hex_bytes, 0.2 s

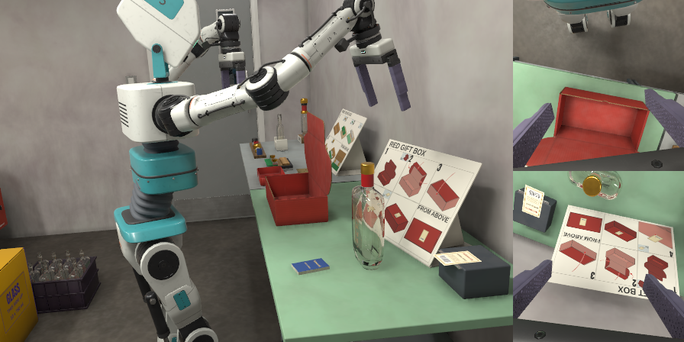R 339 137 1195, 32 94 12, -35 0 94, 128. L -85 144 1562, 0 100 0, -41 0 91, 128. Base. Camera 565, -2 24 97, 100 6 0

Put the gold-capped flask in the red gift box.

7F98048068008008000008008008008008008000007E97FF6F0
